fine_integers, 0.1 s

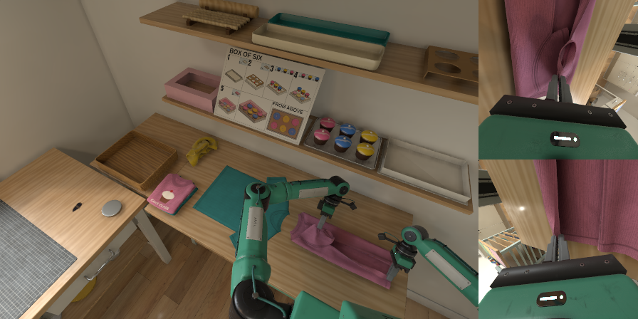R 511 -179 41, -56 0 -83, 83 1 -56, 3. L 573 137 72, -54 -1 -84, -84 0 54, 4. Base. Camera -46 216 1091, 58 33 -75, 49 -87 0
51090,-17939,4120,-18745,-18961,5728,315,57292,13750,7187,18990,-18960,-5480,437,0,0,0

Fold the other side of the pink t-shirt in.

51328,-18013,3691,-18448,-18643,6180,71,57971,13699,5649,18647,-18603,-5979,652,-2,1,-1
